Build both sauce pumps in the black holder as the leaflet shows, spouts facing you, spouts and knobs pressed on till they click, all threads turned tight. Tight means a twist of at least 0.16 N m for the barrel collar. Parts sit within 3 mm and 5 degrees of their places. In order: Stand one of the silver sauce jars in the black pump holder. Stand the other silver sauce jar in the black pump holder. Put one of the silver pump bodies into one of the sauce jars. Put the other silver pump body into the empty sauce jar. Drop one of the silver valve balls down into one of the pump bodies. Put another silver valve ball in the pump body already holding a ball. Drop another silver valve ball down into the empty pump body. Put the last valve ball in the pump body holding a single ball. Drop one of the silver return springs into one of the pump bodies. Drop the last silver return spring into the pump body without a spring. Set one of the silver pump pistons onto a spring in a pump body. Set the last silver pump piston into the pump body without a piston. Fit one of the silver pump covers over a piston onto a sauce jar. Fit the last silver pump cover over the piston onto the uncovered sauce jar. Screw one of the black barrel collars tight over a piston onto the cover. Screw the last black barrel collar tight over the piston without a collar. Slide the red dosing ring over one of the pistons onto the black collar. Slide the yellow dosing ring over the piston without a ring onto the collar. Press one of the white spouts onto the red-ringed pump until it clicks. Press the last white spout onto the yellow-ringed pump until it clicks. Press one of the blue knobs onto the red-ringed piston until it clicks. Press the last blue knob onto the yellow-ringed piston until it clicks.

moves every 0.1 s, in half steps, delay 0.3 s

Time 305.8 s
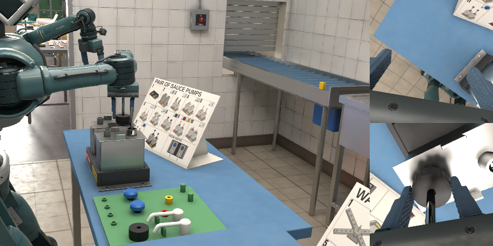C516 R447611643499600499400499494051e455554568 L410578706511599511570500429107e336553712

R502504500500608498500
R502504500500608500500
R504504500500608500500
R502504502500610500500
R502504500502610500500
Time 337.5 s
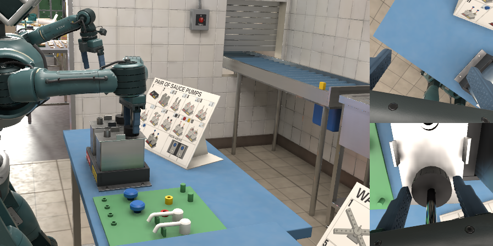C516 R459611608500600500440500580060e466553533 L410578706511599511570500429107e336553712

R502498500500392500500
R500500500500392500500
R500500500502394500500
R500500500502394500500
R500500500500394500500
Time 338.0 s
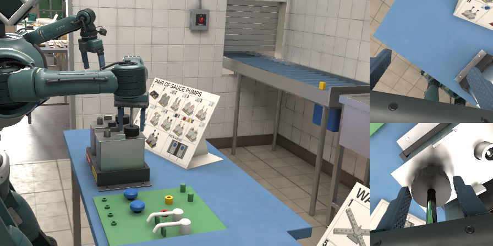C516 R459611608500600500400500491060e466553533 L410579706511599511570500429107e336553712

R500500500500396500500
R500500500500414500500
R500498500500436500486e500496500
R500498500500464500500
R500500500
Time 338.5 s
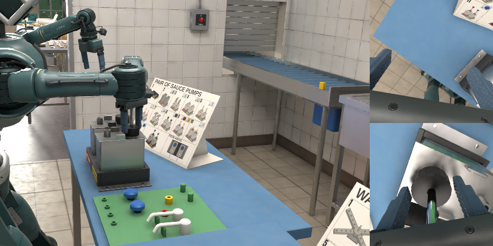C516 R459611608500600500453500411060e466555533 L410579706511599511570500429107e336553712

hold
R500502500500504500500
R500504500500526500493
R500504500500552500500
R500506500500580500500
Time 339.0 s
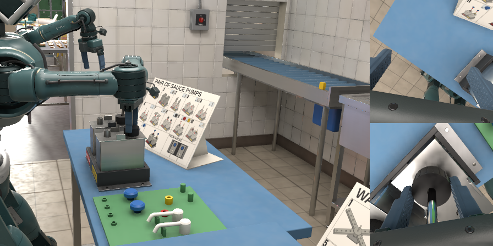C516 R459611608500600500482500402052e466554533 L410579706511599511570500429107e335553712

R500506500500600500504
R500506500500610500500
R500506500500612500500e498492504
R500506500500610500500
R500506500500612500500
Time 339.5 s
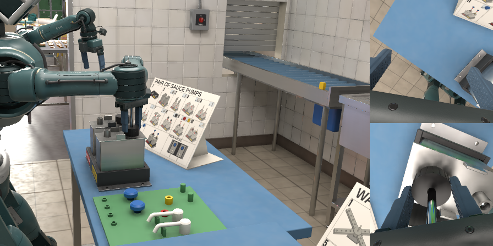C516 R459611608500600500433500426051e466554533 L410578706511599511570500429107e335553712

R500506500500612500500
R500506500500612500500
R500506500500610500500
R500506500500610500500
R500506500500612500500
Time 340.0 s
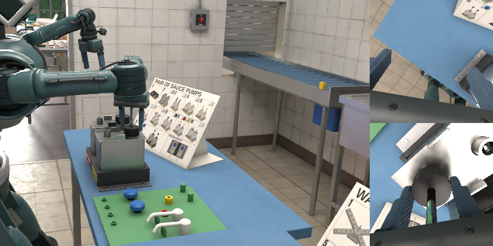C516 R459611608500600500402500521051e466553533 L410578706511599511570500429107e336554712

R500506500500612500500
R500506500500612500500
R500506500500612500500
R500506500500610500500
R500506500500608500500e500490498
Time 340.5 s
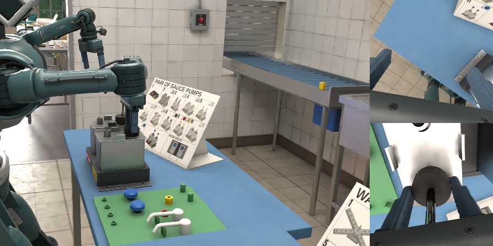C516 R459611608500600500468500595051e466552533 L410578706511599511570500429107e336554712

R500506500500592500500
R500504500500568500500
R500504500500538500500
hold
hold
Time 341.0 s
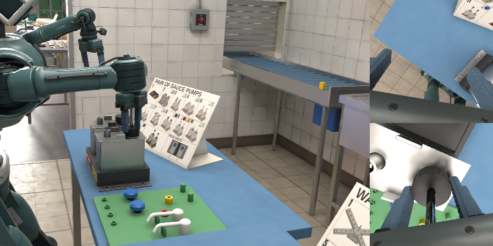C516 R459611608500600500561500579051e466550533 L410578706511599511570500429107e336553712

R500504500500518500500
R500504500500532500500
R500504500502538500500
R500504500502536500500
R500504500500524500500
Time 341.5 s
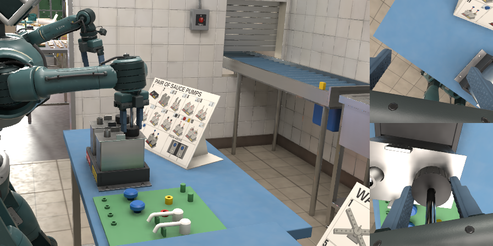C516 R459611608500600500576500565051e466549533 L410579706511599511570500429107e336553712

hold
hold
R500500500500500500500
hold
hold
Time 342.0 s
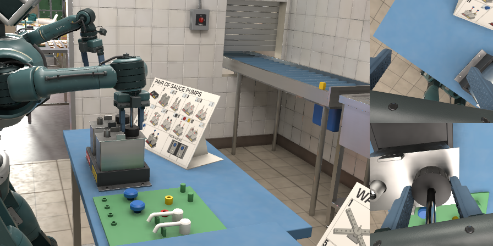C516 R459611608500600500589500546051e466549533 L410578706511599511570500429107e336553712

hold
R500500500500500500515
hold
hold
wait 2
R500486500500502500500
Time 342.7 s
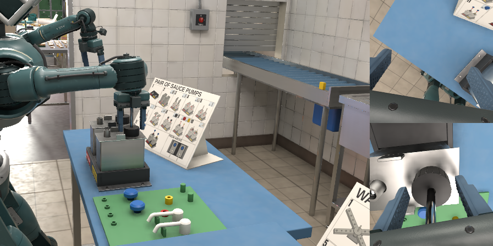C516 R459611608500600500589500546066e466549533 L410578706511599511570500429107e336553712

R500466500
R500444500
R500432498500500500475
R505442489
R512464475500502500500
R524494452500504500500
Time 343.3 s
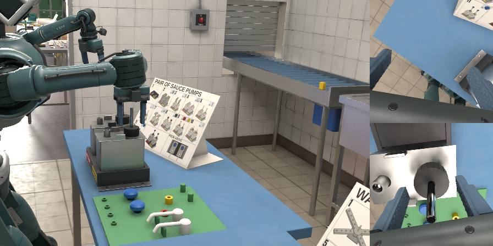C516 R459604608500600500589500545066e465546533 L410578706511599511570500429107e336553712

R534524431500504500500
R539544418500504500500
R539552416500504500500
R539556416500504500500
R539560418500504500500
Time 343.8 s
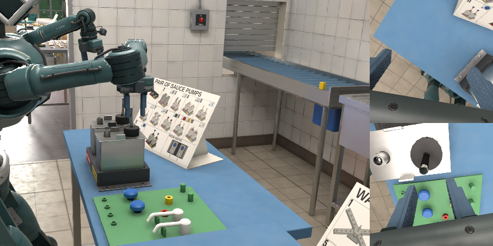C516 R464598598500600500590500543041e465544522 L410579706511599511570500429107e336553712

R537560418498504500500
R537560418498504500500
R537562420500504500500
R539564420500504500500e473518444
R539564420500504500500
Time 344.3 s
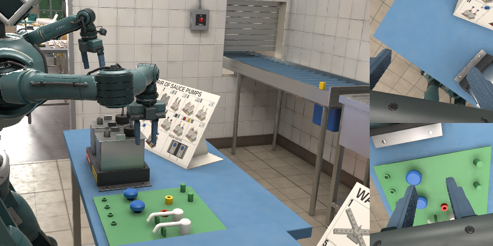C516 R475613575500600500592500540041e461553501 L410578706511599511570500429107e336553712

R537562422500504500500
R535562423500504498500
R534560427500504498500
R527548443498504500500
R518532460
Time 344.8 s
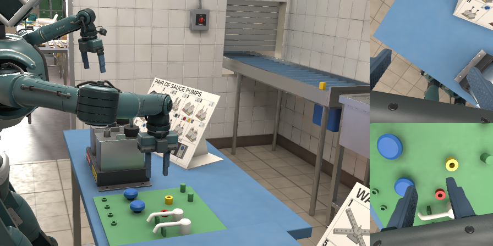C516 R485631553499600500593501536041e454559486 L410578706511599511570500429107e336554712

R510516479
R503506492
hold
hold
hold
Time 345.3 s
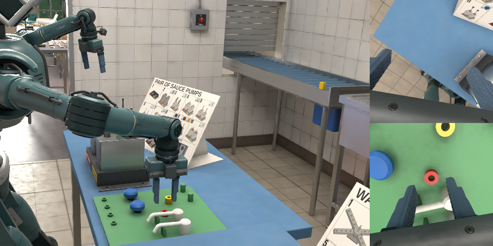C516 R491642540499600500594501534041e450563481 L410578706511599511570500429107e336554712

hold
R500512502
R500526502
R498534500
R498532502
R500530502
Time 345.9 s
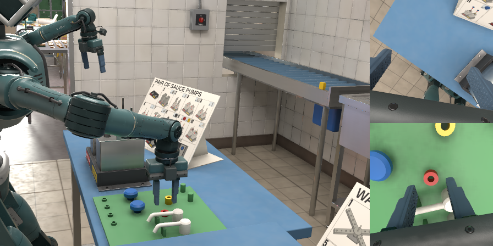C516 R491644540500600500594501534041e450564481 L410578706511599511570500429107e336554712

R500524500
R500514498
R500504500
hold
R500500500502500498471
